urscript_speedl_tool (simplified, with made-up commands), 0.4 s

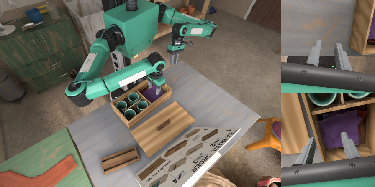R 59 652 519, 0 100 1, -64 -1 77, 52. L 205 657 758, -7 94 -33, -80 -25 -54, 28. Base. Camera 800, -2 80 60, 100 3 0

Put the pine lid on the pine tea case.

right: speedl(in_tool([0.079, -0.198, 0.039, 0.01, 0.00, 0.06]), a=5)
right: rq_move(144)
left: speedl(in_tool([0.000, 0.001, 0.000, 0.00, 0.00, 0.00]), a=5)
left: rq_move(191)
set_base([0.000, 0.000, 0.000])
